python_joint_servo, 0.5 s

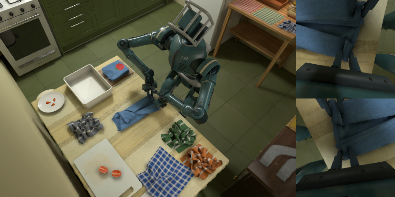R joints 77 36 -110 128 54 -63 19, 307 -55 776, 12 25 -96, 99 -14 9, 21. L joints 80 37 -111 124 63 -59 -2, 323 64 776, 6 -25 -97, -99 9 -9, 21. Torso joints 348. Base. Camera 952 732 2180, -36 -45 -82, -79 61 1
right.servo_j([1.344, 0.628, -1.919, 2.242, 0.941, -1.094, 0.323])
right.gripper.move(0.021)
left.servo_j([1.399, 0.645, -1.934, 2.170, 1.096, -1.031, -0.032])
left.gripper.move(0.021)
torso.move(0.348)
base.move(0.000, 0.000, 0.000)

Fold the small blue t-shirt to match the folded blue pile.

right.servo_j([1.339, 0.628, -1.923, 2.230, 0.932, -1.087, 0.316])
right.gripper.move(0.009)
left.servo_j([1.389, 0.647, -1.939, 2.160, 1.082, -1.018, -0.035])
left.gripper.move(0.009)
torso.move(0.346)
